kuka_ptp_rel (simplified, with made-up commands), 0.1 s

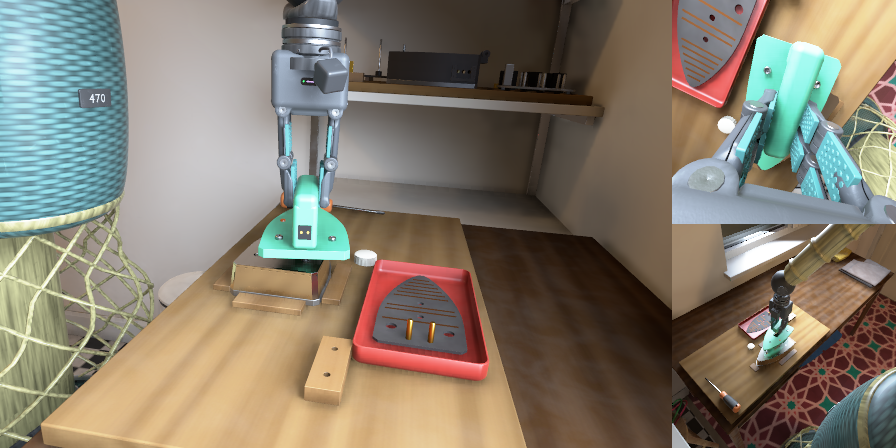R joints 148 11 23 123 -39 -36 117, 600 -99 151, 1 -1 -100, -94 -35 -1, 25. Torso joints 548. Camera 798 -593 280, -29 90 -31, 94 32 5

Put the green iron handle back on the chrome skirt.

PTP_REL {A1 0.83, A2 -1.30, A3 -0.01, A4 1.19, A5 1.57, A6 1.86, A7 3.06}
GRIP(0.0)
